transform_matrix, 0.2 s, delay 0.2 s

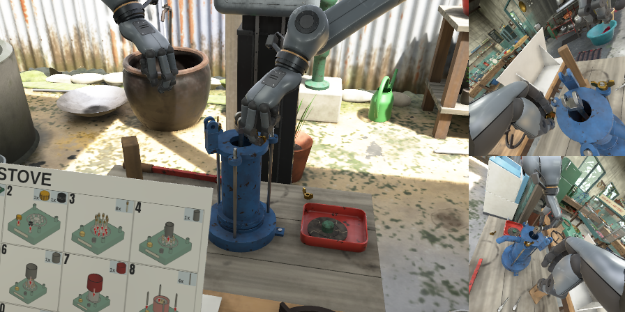R 467 -185 340, -1 1 -100, 59 81 0, 23, tips 17 27 124, 25 67 125, 6 67 124, -13 41 66. L 555 47 280, 1 0 -100, -80 60 -1, 8, tips 17 -35 123, 25 -60 124, 6 -60 124, -14 -43 56. Base. Camera 1312 126 685, -85 -15 -51, -17 98 0
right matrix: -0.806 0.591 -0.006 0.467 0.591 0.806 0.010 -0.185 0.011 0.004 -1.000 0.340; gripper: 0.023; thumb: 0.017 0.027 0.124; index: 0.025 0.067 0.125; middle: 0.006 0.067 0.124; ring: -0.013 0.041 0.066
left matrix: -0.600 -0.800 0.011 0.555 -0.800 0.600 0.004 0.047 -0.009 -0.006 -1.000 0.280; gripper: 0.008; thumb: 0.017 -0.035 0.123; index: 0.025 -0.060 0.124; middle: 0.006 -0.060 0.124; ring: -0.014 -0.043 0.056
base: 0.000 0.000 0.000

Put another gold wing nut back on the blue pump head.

right matrix: -0.806 0.591 -0.006 0.467 0.591 0.806 0.010 -0.185 0.011 0.005 -1.000 0.340; index: 0.026 0.066 0.125; middle: 0.006 0.068 0.125
left matrix: -0.600 -0.800 0.011 0.581 -0.800 0.600 0.004 -0.001 -0.010 -0.007 -1.000 0.292; gripper: 0.000; thumb: 0.018 -0.049 0.118; index: 0.024 -0.053 0.121; middle: 0.006 -0.053 0.121; ring: -0.013 -0.042 0.057
